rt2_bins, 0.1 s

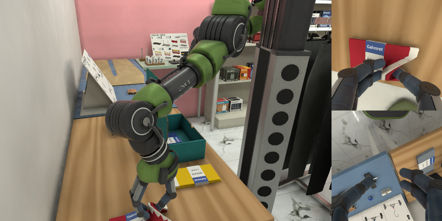R 260 -219 142, 33 26 -91, -9 97 24, 44, tips 0 -31 146, 12 30 147, -12 30 147. L 347 579 50, 16 7 -99, -91 -38 -17, 9, tips 0 15 145, 12 -11 147, -12 -12 146. Base. Camera 291 973 464, 5 -92 -39, -100 -5 0

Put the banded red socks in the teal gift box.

0 128 128 128 128 128 128 166 128 128 128 128 128 128 128 128 128 129 128 144 133 114 128 255 128 128 128 128 128 128 128 129 128 128 128 128
